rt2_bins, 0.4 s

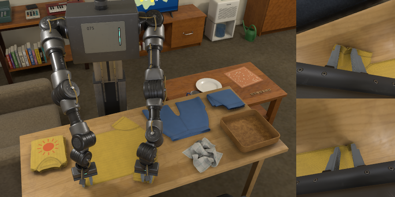R 620 -150 794, 1 0 -100, 20 -98 0, 27. L 643 142 794, 0 0 -100, -33 -94 0, 28. Base. Camera 1495 19 2037, -76 11 -64, 15 99 0

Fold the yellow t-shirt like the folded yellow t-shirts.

0 127 131 128 127 128 128 209 128 128 128 128 129 128 209 128 128 128
